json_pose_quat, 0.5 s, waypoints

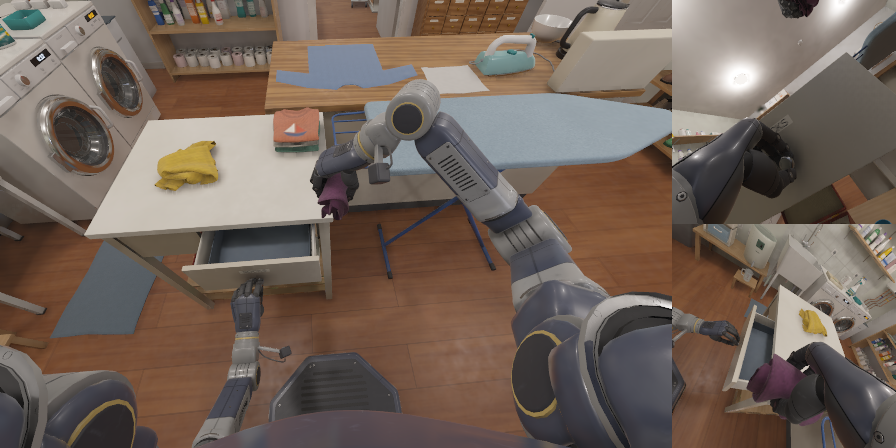R 457 -31 356, 0 0 -100, 33 95 0, 28, tips 15 25 124, 21 68 125, 4 68 125, -13 63 122, -28 66 109. L 396 203 42, 89 0 -46, -46 0 -89, 9, tips 15 -30 124, 22 -55 126, 3 -53 125, -12 -48 121, -28 -50 109. Base. Camera 105 -6 769, 56 -4 -83, -8 -100 0
{"right": {"position": [0.457, -0.031, 0.356], "rotation": [0.001, -0.166, -0.986, 0.001], "gripper": 0.028, "thumb": [0.015, 0.025, 0.124], "index": [0.021, 0.068, 0.125], "middle": [0.004, 0.068, 0.125], "ring": [-0.013, 0.063, 0.122], "little": [-0.028, 0.066, 0.109]}, "left": {"position": [0.396, 0.203, 0.042], "rotation": [0.366, -0.604, 0.605, -0.368], "gripper": 0.009, "thumb": [0.015, -0.030, 0.124], "index": [0.022, -0.055, 0.126], "middle": [0.003, -0.053, 0.125], "ring": [-0.012, -0.048, 0.121], "little": [-0.028, -0.050, 0.109]}, "base": [0.000, 0.000, 0.000]}

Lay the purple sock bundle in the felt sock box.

{"right": {"gripper": 0.027, "thumb": [0.015, 0.026, 0.124], "index": [0.021, 0.067, 0.125], "little": [-0.028, 0.065, 0.109]}, "left": {"position": [0.287, 0.205, 0.045], "rotation": [0.369, -0.604, 0.602, -0.370], "gripper": 0.000, "thumb": [0.019, -0.065, 0.108], "index": [0.019, -0.033, 0.114], "middle": [0.004, -0.041, 0.118]}}
